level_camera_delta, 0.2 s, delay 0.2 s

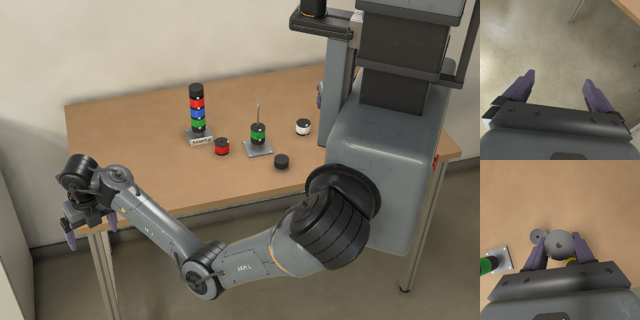R 291 1243 1704, -7 89 45, 99 0 16, 49. L -359 1104 989, -4 100 7, 83 0 56, 94. Base. Camera 2198, 0 66 75, 100 1 0

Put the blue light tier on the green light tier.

R441458483500465501490 L500500500 B500500500
